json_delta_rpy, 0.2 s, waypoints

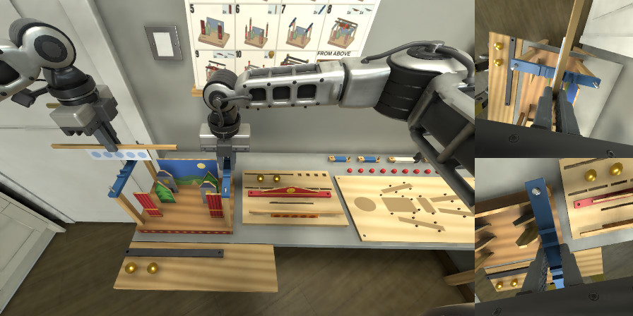R 441 -21 220, 0 0 -100, -13 -99 0, 19. L 470 243 297, 0 -1 -100, 99 -13 0, 7. Base. Head -7 47. Camera 119 -10 592, 68 -8 -73, -12 -99 0

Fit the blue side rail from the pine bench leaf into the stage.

{"right": {"position": {"x": 0.1, "y": 0.0, "z": -4.8}, "grip": 0.10}, "left": {"position": {"x": -0.1, "y": -0.2, "z": 0.2}, "grip": 0.00}, "base": {"forward": -0.1, "left": 0.0, "turn_left": 0.0}}
